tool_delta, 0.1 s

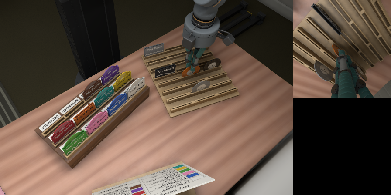R 160 690 578, -1 100 1, -35 -1 94, 7. Base. Camera 764, 0 84 54, 100 0 0

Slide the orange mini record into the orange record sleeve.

R500500495500500500499 B500500500
